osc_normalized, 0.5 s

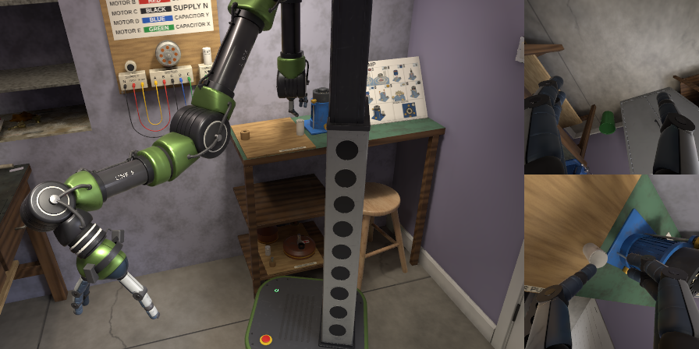R 93 -555 131, -20 -39 -90, -37 -82 44, 43, tips 0 -30 146, 12 29 147, -12 30 147. L 298 724 209, 0 0 -100, -100 0 0, 126, tips 0 75 145, 12 -74 147, -12 -74 147. Base. Camera -110 1235 806, 19 -85 -49, -98 -19 -5

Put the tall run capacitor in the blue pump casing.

[-0.001, 0.022, -0.028, 0.071, -0.060, -0.324, 0.33, 0.000, 0.000, 0.000, 0.000, 0.000, 0.000, 0.000, 0.000, 0.000, 0.000, 0.000, 0.000, 0.000, 0.000, 0.000, -1.00, 0.000, 0.000, 0.000, 0.000, 0.000, 0.000, 0.000, 0.000, 0.000, 0.000, 0.000, 0.000]
